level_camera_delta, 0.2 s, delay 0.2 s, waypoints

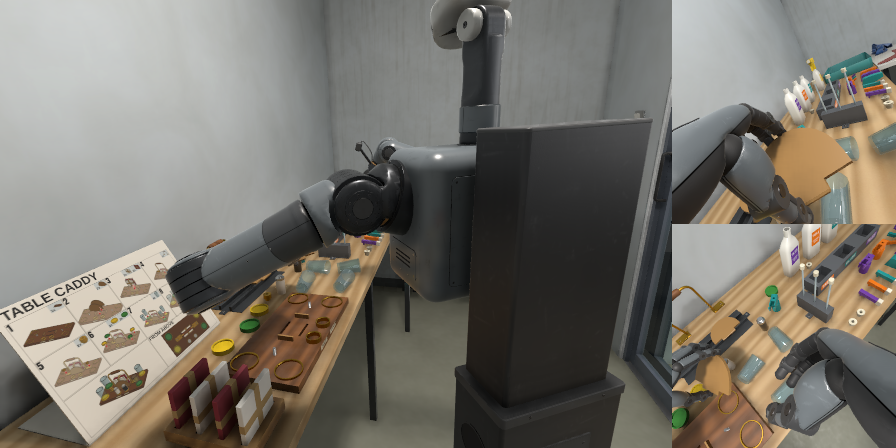R 33 250 1093, -51 70 -50, -18 48 86, 29, tips 17 24 123, 26 70 125, 6 70 124, -15 70 121. L -167 380 1051, 13 88 46, 23 43 -88, 85, tips 17 4 124, 28 -98 124, 6 -97 124, -17 -91 121. Base. Camera 545, -2 27 96, 100 6 0

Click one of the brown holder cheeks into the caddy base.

R501499501500500499500t500500499i500500500m500500500r500500500 L562468500531507513486t504471501i499519501m500509500r500499500 B500500501
